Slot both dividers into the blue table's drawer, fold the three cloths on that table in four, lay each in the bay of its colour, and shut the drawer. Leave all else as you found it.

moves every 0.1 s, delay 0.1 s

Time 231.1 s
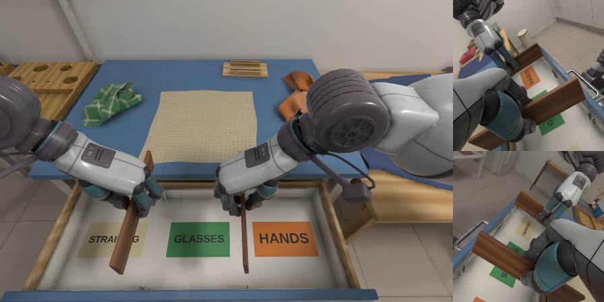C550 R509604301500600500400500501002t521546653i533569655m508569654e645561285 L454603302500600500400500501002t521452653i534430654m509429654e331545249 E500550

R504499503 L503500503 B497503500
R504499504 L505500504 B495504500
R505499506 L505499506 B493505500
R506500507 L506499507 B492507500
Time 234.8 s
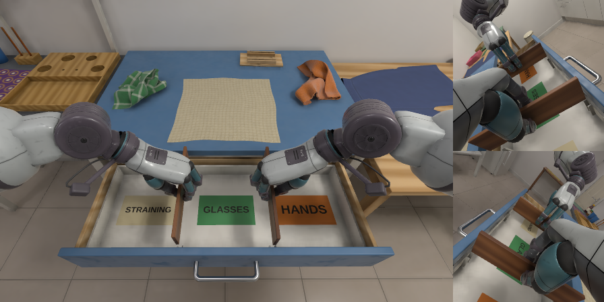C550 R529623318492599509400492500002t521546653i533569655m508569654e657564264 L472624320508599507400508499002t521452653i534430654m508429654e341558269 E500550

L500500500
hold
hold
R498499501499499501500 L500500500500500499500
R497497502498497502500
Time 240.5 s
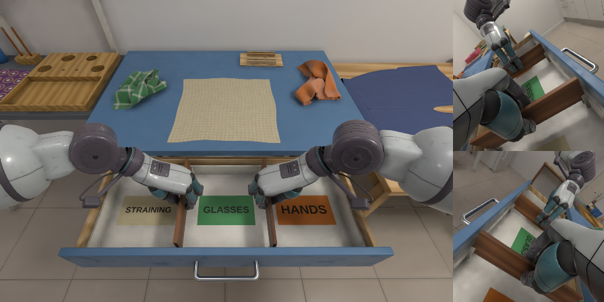C550 R529633318493599509400493503002t520546653i533568654m508569654e656568264 L471635320510599505401510498002t521452653i534430654m510429654e342562269 E500550

R500512499 L501512499500500502500
R500512499499500500500 L500513499500500502500
R501512499 L500512499501500502500
R501512500 L500512500501500502500
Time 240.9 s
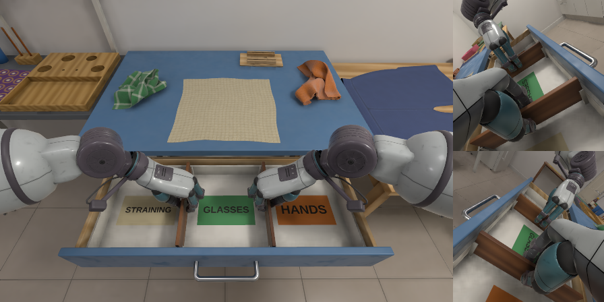C550 R529638318493600507400493503002t520546653i533568654m508569654e655570264 L472640320507600505400508497002t521452653i534430654m510429654e343564270 E500550

R500507500
R500503499 L500503500500500501500
hold
hold
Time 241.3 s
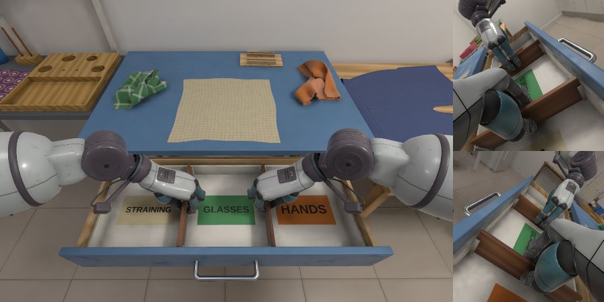C550 R529640318493600507400493503002t520546653i533568654m508569654e655571265 L472642320506600505400506497002t521452653i534430654m510429654e344565271 E500550

Lt503481493i498511496m498508496
Lt502485495i499502500m499507497
Lt501509502i500482505m500490502
Lt500529504i499459504m500470504
L500502500t497554500i498457501m500450501
Lt500545499i497463496m496460500
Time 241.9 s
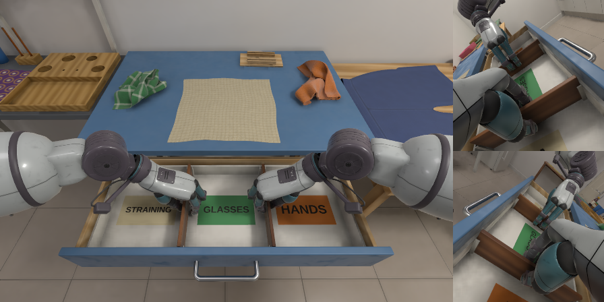C550 R529640318493600507400493503002t520546653i533568654m508569654e655571265 L472642320506600505400506497029t522462655i534409659m509416657e344565271 E500550

Rm500487493 Lt501532495i497478495
Lm497488498
Lt500508498
Lm500495498
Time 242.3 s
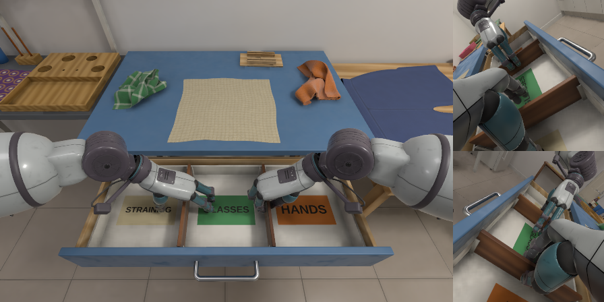C550 R529640318493600507400493503002t521546653i533568654m509569654e655571265 L472642320506600505400506497116t522510653i531371654m506375656e344565271 E500550

Rt503519493i498491497m499491496
Rt502506499i500509502m499499498
Rt501476504i501530505m501523504
Rt498457502i499551501m501545503
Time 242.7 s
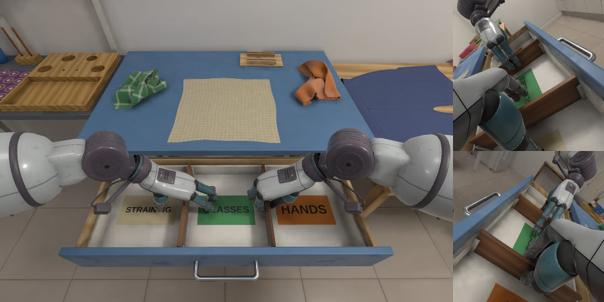C550 R529640318493600507400493503003t521546653i533570655m509570654e655571265 L472642320506600505400506497119t521514652i530371654m506370654e344565271 E500550

Rt501452500i497539499m497554500
Rt501462495i496525496
Rt501478496i498514497m496518497
Ri499510497
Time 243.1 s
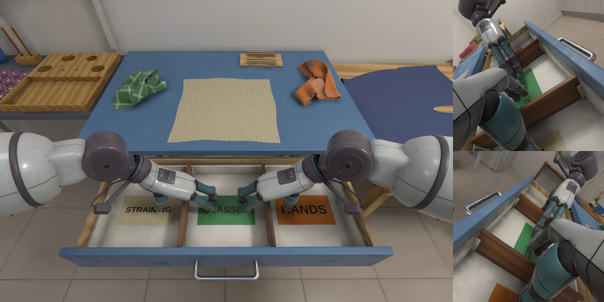C550 R529641318493600507400493503105t522497655i531620656m507624656e655571264 L472642320506600505400506497119t521514652i530371654m506370654e344565271 E500550

hold
Rt500503501i499500500 Li499504501m500501500
R500490500t500506502i500497500m500496500 L500489500t500496501i499507501m500505500e498492501
R500476500t500509501i500494500m500493500e503488502 L500475500t500493501i500510501m500508500
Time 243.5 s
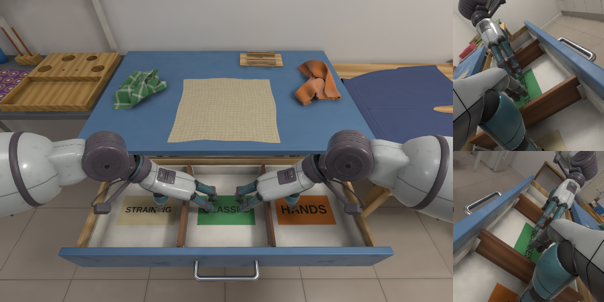C550 R529641318493600507400493503119t521487652i530626655m505630655e655571264 L472642320506600505400506497119t521514652i530372654m506370654e344565271 E500550

R501461501t500510501i500492500m500490500e505482502 L500459500t500491501i500510500m500510500
R501453501t500510500i500491500m500490500e505481502 L500450500t500490500i500510500m500510500
R504450504499503500500t500510500i500490500m500489500e505480500 L497446504499497500500t500490500i500510500m500510500
R508451509498506500500t500509500i500490500m500489500 L493446509499494501500t500490500i500510500m500511500
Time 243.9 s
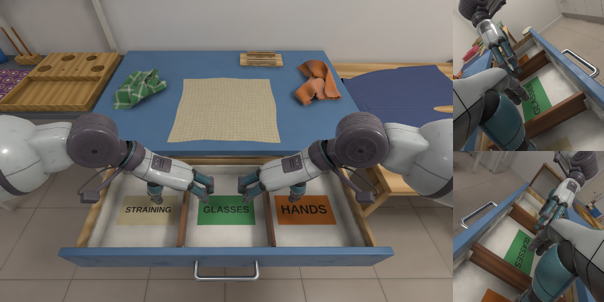C550 R529627318493599508400493503098t521499654i530617655m506619655e657565265 L472627320506600506400506497099t522503653i530385655m506382654e342559271 E500550

R515455517497511499500t500509500i500490500m500489500 L486453517498490501500t500490500i500504500m500511500
R520462524497516498500t500502500i500496500m500495500 L481461523498486501500t500495500i500504500m500505500
R523468529497518498500t500502500i500497500m500495500 L478467527497483501500t500496500i500503500m500504500
R524471530497519498500t500502500i500498500 L477471529497482502500t500501500i500499500m500500501
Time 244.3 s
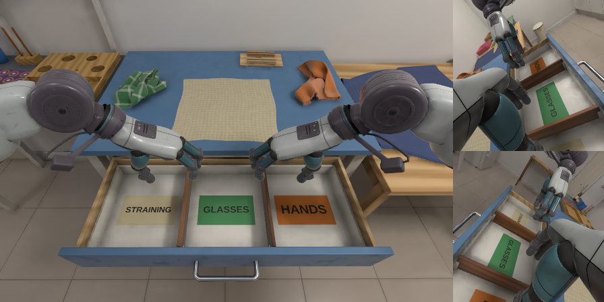C550 R535608324495600505402494518076t522509654i530605655m506606655e659557263 L467608326504600504401505484077t522491653i530394655m506394654e339551268 E500550

R524474531497519499500 L478475531498482502500t500493500i500503500m500503500e496486496
R522477533497519499500t500502500e502488500 L480478532499482502500t500498500i500501500m500502500
R519481535498519499500i500499500m500498500e499490505 L482481533499481501500t500497500i500502500
R518484536499519499500t500498500i500500499m500499500e497492507 L483484535499481501500
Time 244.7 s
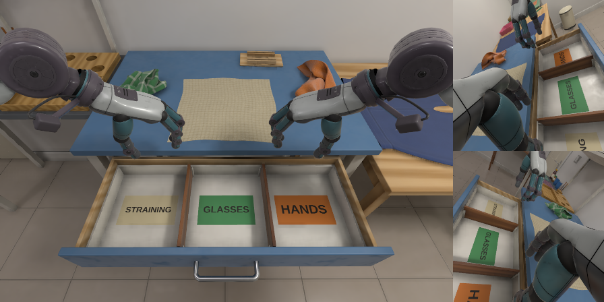C550 R544597337498600501410497543072t522511654i530603655m506604655e661552262 L458597338501600501409502459070t522487653i530397655m506396654e338546267 E500550

R516489538499519499500t500501500e496497509 L484488538499482501500
R515491540500519499500t500506500i500496500m500498500e494498512 L486491540500482501500
R513495541500519499500t500499500i500500501m500501500e493498515 L488495541500481501500
R512497542500519499500t500500499 L489497542501481501500
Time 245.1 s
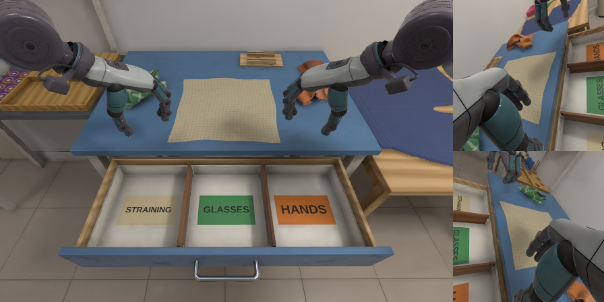C550 R552592352499600499425500566069t522513654i530602654m506602655e659550266 L451592354500600499422500437070t522487653i530397655m506397655e340544270 E500550

R511499543501519499500i500502500 L490498543501481500500
R511499544501519500500 L490499544501481500500
R510500541501518500500 L491500541501482501500e511497519
R509500537501516499500 L492500537501484501500
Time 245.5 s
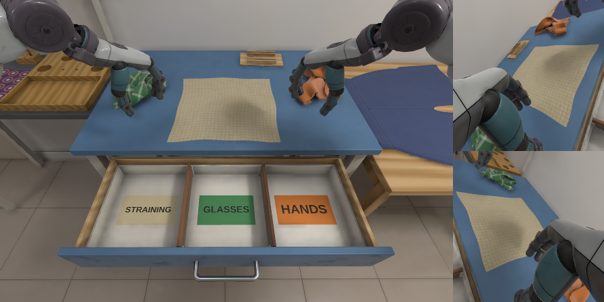C550 R557590369499600499445501584070t522513653i530603655m506603655e655550273 L447590371501600499442499418070t522487653i530397655m506397655e344544277 E500550

R506500525501511499500 L494499525501489501500
hold
R501500501
hold
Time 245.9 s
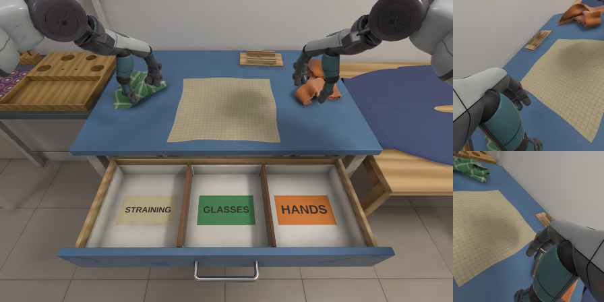C550 R560590380499600499459501591070t522513653i530603655m506603655e652551278 L445590381500600499456499410070t522487653i530397655m506397655e347543282 E500550

L500501500501500500500
hold
R499501501
R499501501
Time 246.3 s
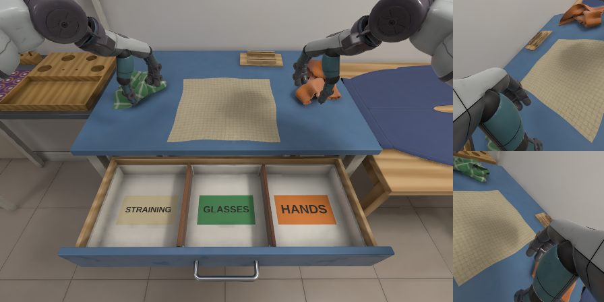C550 R560590380500600499459500591070t522513653i530603655m506603655e652551278 L444590382500600500456500410070t522487653i530397655m506397655e347543282 E500550

hold
R500501500
hold
hold
R491506508500505500500 L509507508500496500500
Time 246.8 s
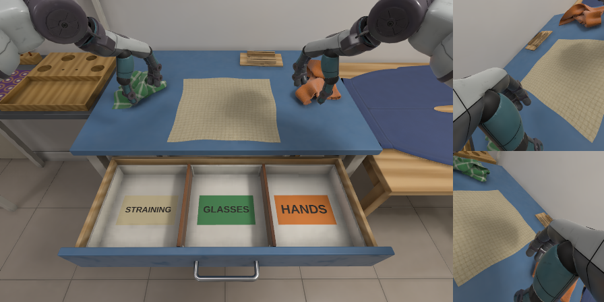C550 R560591380500600499459500591070t522513653i530603655m506603655e652551278 L445590382500600500456500410070t522487653i530397655m506397655e347543282 E500550

R481512516500509500500 L519514517500491500500
R471520524500513500500e475509531 L528521526499487500500
R468523529501516499500e470510535 L532524531500485500500
R465524530501517499500e465512537 L535526532501484500500
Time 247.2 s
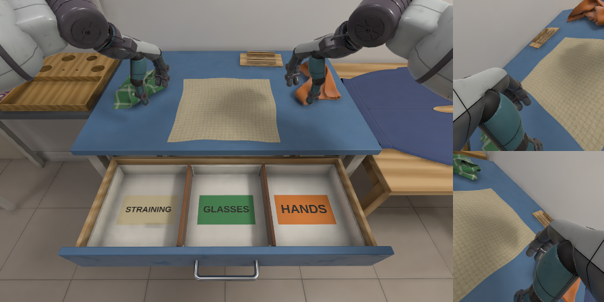C550 R554595386499600499469501595070t522513653i530603655m506603655e646554286 L451594387500600499466499406070t522487653i530397655m506397655e353546290 E500550

R465524528501516499500e463514536 L534527529501484501500
R469526524501514500500 L529527525501486501500
R476530518501511500500 L523531520501489501500
R487531511501507500500 L514532512501494500500
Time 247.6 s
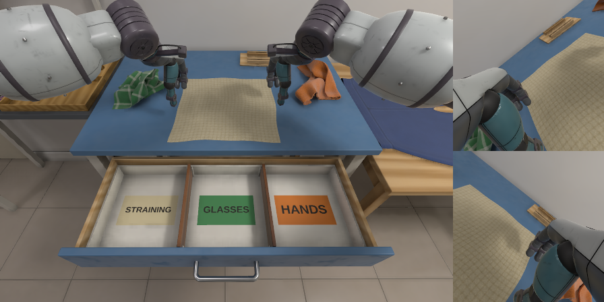C550 R541605397500600499491501600070t522513653i530603655m506604655e632559300 L464605399500600499487499401070t522487653i530397655m506397655e367551304 E500550

R495530504 L506530504e508513504
R499524500 L501523500e501508499
R499515499 L500515499
R500508499 L500510499
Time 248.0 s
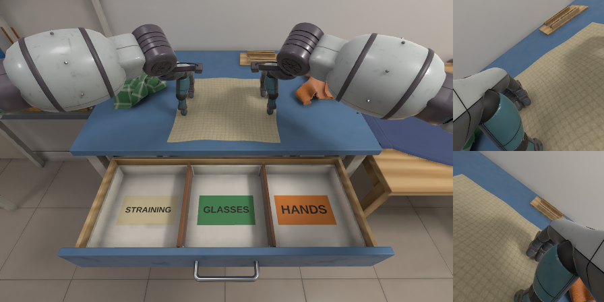C550 R537617400500600499497501600070t522513653i530603655m506604655e627565302 L467617402500600500492500400070t522487653i530397655m506397654e372556307 E500550

hold
hold
Lt500501500
Rt499503501i500498500m500498500 Lt500499500i500501500m500501501
R500504501t500506501i500495500m500495500 L500507499t500495500i500505500m500505501
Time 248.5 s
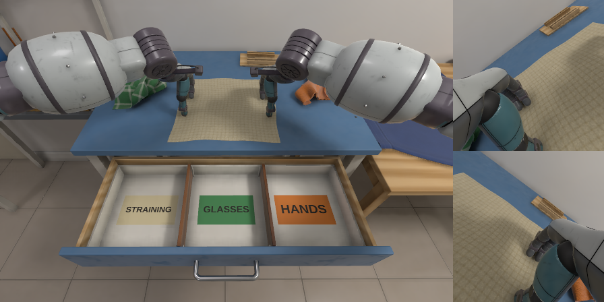C550 R537619400500600500497500600070t522513653i530603655m506604655e627566303 L468617403500600500492500400069t522487653i530397655m506397654e372557308 E500550

R500506502t500510500i500492500m500491500 L500506499t500492500i500508500m500508500
Rt500512500i500490500m500490500 L500506500t500489500i500511500m500511500
Rt500511500i500489500m500489500 Lt500489500i500511500m500511500
R501506501t500510500i500489500m500489500 Lt500490500i500512500m500511500
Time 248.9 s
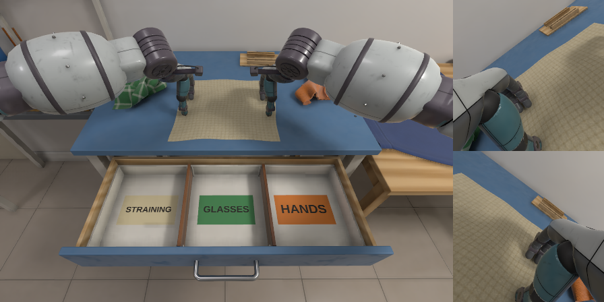C550 R537618401500600499497501600056t521519653i529595655m506595655e627566303 L468617403500600501492501400057t521481653i529404655m506405654e372557308 E500550

Rt500510500i500494500m500493500 Lt500490500i500512500m500510500
Rt500511500i500494500m500495500 Lt500490500i500506500m500505500
Rt501505499i500495499m500497499 Lt500501500m501500500
Rt502518496i500485497m500492498 Lt501489498i500511498m500505499
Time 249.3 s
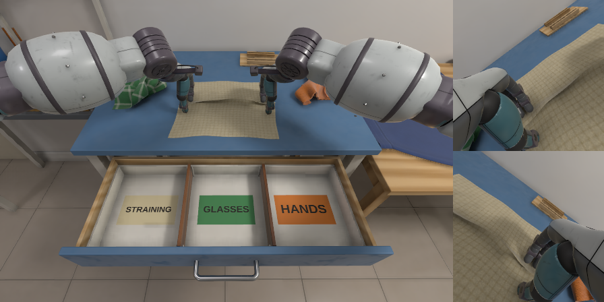C550 R537618400500600499497501600036t521528654i529585655m506585655e627566303 L468617403500600501492501400033t521470653i529415655m506417654e372557308 E500550

Rt503530490i500478493m500487496 Lt502476493i500520494m500510497
Rt503531490i500480493m500488496 Lt503467489i500525492m500513496
Rt502517494i500489496m500492498 Lt502479493i500515495
Rt501506499i500495500m500498501 Lt501494499i500506499m500504500
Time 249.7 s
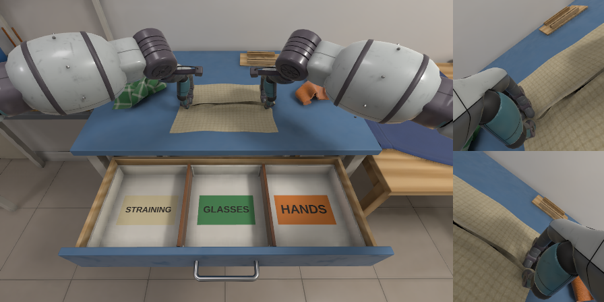C550 R537619400500600499497501600000t523550648i530567650m506572651e627566302 L467618402500600500492500400000t523449648i530432651m506427651e372557307 E500550

Rt500500501i500497501m500500502 Lt500501501i500503500m500501501
Rt499497502i500499501 Lt500505503i500501501m500500502
Rt499497502m500500501 Lt500506503
Rt500496502i500501501m500500501 L500503500t499507503i500498502
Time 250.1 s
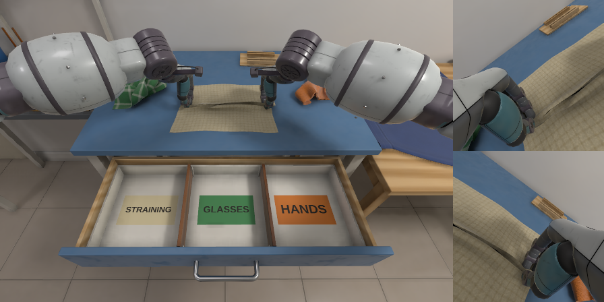C550 R537619400500600500497500600000t522548650i530567652m506570652e627566302 L467618403500600500492500400000t523449649i530433652m506429652e372557307 E500550

Lt500504502i500499501m500501501
Rt500502500i500497500m500498500 Lt500498500i500503500m500503500
Rt501509497i500493498m500496499 Lt501491497i500507498m500505499
R500503500m500495499 L500503500t501490497i500508498m500505499
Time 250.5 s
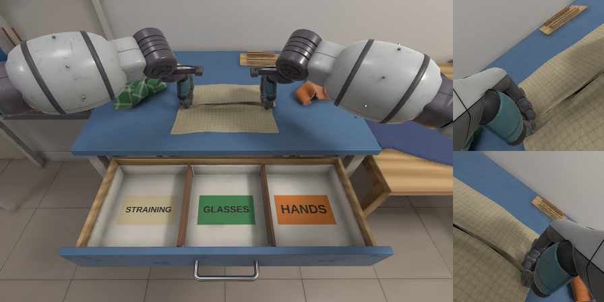C550 R537619401500600500497500600000t522547651i530566653m506569653e627566302 L468617403500600500492500400000t522452651i530434653m506431653e372557307 E500550

R500501500t501510497i499493497 L500502500
Ri499493498 L500501500t501492498i499506498m500504499
R500500500m500498499 L500501500t501492498i499507498m500504499
R500492500t501510497i500492498 L500493500t501491497
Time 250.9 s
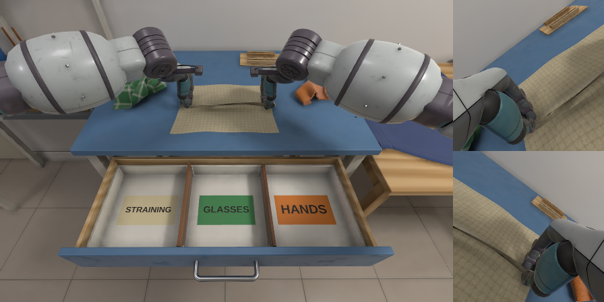C550 R537619400500600500497500600000t522548651i529566653m506565652e627566302 L468617402500600500492500400000t522449651i530436653m506434653e372557307 E500550

R500483500t501511497i500491497m500498500e500490503 L501484500i500508497m501504499
R499476501e500486504 L501477500t501490497i500509497m501504499
R498476500m501498500 L501476500
R499484499t501511496i500490496 L501484500
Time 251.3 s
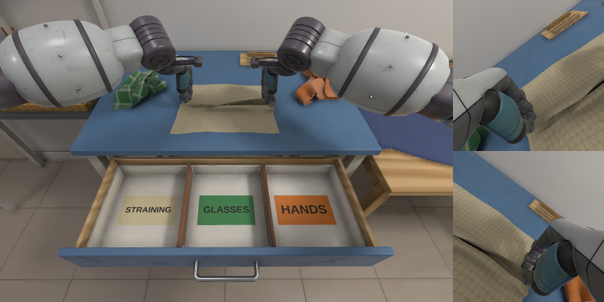C550 R537612400500600500497500600000t522549651i530566654m506564652e628563303 L468611402500600500492500400000t521449651i530436654m507437652e372554307 E500550

R500494500m500498499 Lt502489496i499510496m500502499
hold
hold
Rm500498500 Lm500502499
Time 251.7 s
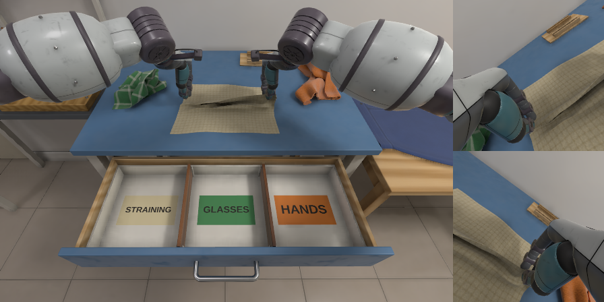C550 R537609400500600500497500600000t522549651i531565654m506563652e628561303 L468608402500600500492500400000t521448651i530436654m507438652e372553307 E500550

Lt502495498i500507497m500501500
R500499499 Lt501503501i500501500m499498502
R500499499t502511496i499490496 L500500500t500504501i501500500
Lm500498501
Li500501500
